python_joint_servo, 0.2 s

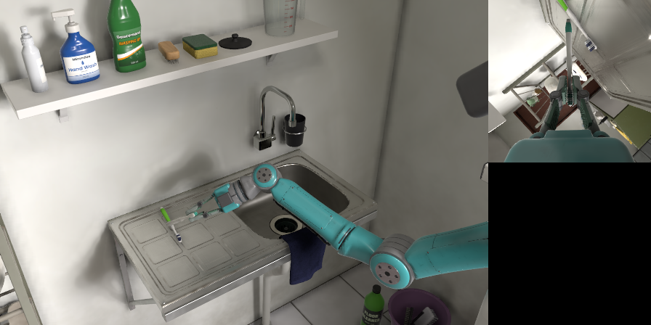R joints -18 42 66 49 -62 69, 1070 415 935, 38 83 -42, -62 -11 -78, 9. Camera 87 851 1790, 71 -44 -54, -54 -84 -2
arm.servo_j([-0.316, 0.727, 1.150, 0.855, -1.090, 1.204])
arm.gripper.move(0.009)

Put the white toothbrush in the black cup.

arm.servo_j([-0.286, 0.697, 1.201, 0.882, -1.134, 1.186])
arm.gripper.move(0.000)
